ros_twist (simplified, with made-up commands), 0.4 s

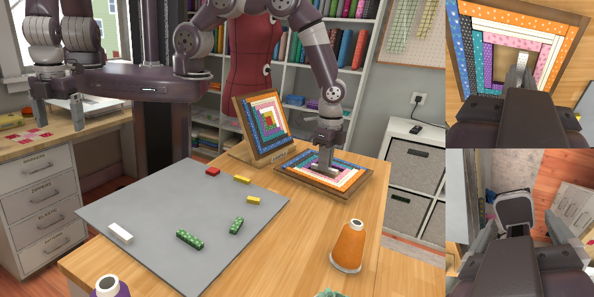R 331 -104 861, 0 0 -100, 0 -100 0, 94. L 169 621 748, 5 8 -100, 83 -56 -1, 15. Base. Camera 967 407 1130, -90 -11 -41, -15 99 5

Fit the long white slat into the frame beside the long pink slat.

right_twist: {linear: {x: 0.001, y: 0.001, z: 0.000}, angular: {x: 0.00, y: 0.00, z: 0.00}}
right_gripper: {position: 0.094}
left_twist: {linear: {x: 0.003, y: 0.003, z: -0.022}, angular: {x: -0.16, y: 0.12, z: 0.00}}
left_gripper: {position: 0.031}
cmd_vel: {linear: {x: 0.000, y: 0.000}, angular: {z: 0.000}}
